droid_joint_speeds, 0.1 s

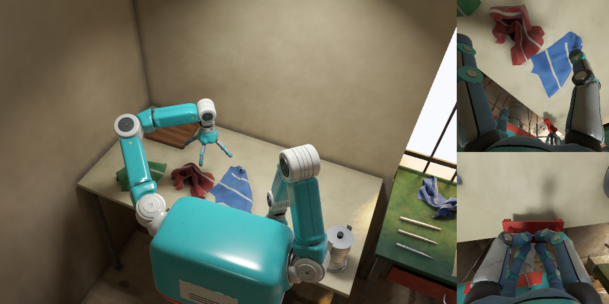R joints 166 19 -140 142 4 14 3, 240 -116 112, -1 0 -100, -86 -52 0, 11, tips 0 -11 122, 13 0 123, 0 13 124, -13 0 123. L joints 106 67 -78 104 -68 93 59, 449 229 238, 0 0 -100, 100 -2 0, 126, tips 0 73 123, 96 0 109, 0 -73 123, -96 0 109. Torso joints 333. Base. Camera -667 -269 1460, 66 24 -71, 35 -94 0

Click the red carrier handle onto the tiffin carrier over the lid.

[0.20, 0.20, -0.19, -0.09, 0.03, 0.37, 0.07, 1.00, 0.000, 0.010, -0.010, -0.005, 0.000, -0.020, 0.000, -0.005, -0.015, 0.010, 0.000, -0.015, 0.00, 0.01, 0.00, 0.00, 0.00, 0.00, 0.00, 0.00, 0.000, 0.000, 0.000, 0.000, 0.000, 0.000, 0.000, 0.000, 0.000, 0.000, 0.000, 0.000, 0.000, 0.000, 0.000, 0.00]
